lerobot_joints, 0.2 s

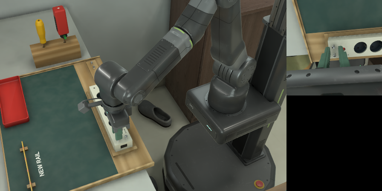R joints -17 32 79 0 69 21, 563 82 91, 0 0 -100, -7 -100 0, 19. Torso joints 302. Camera 789 701 910, -32 -63 -71, -89 45 0
{"j1.pos": -16.6, "j2.pos": 32.3, "j3.pos": 78.9, "j4.pos": -0.1, "j5.pos": 68.9, "j6.pos": 20.9, "grip.pos": 17, "t1.pos": 301.6}

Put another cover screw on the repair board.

{"j1.pos": -16.7, "j2.pos": 33.1, "j3.pos": 79.7, "j4.pos": 0.1, "j5.pos": 67.1, "j6.pos": 20.9, "grip.pos": 17, "t1.pos": 301.6}
